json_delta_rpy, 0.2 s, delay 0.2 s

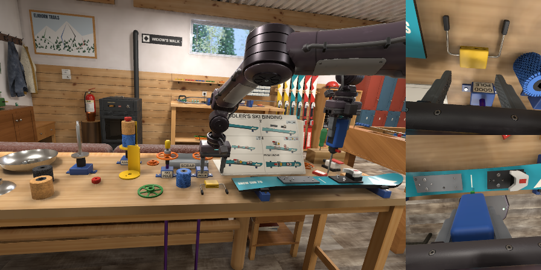R 398 -54 243, -1 0 -100, -31 -95 0, 42. L 619 338 67, 22 -8 -97, 34 94 0, 68. Base. Camera -4 725 385, 85 -46 -24, -46 -89 6

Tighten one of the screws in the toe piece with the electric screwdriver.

{"right": {"position": {"x": -8.8, "y": -23.8, "z": -4.4}, "grip": 0.29}, "left": {"position": {"x": -0.3, "y": -0.4, "z": 0.3}, "rotation": {"roll": 0.0, "pitch": 0.0, "yaw": 0.2}}}
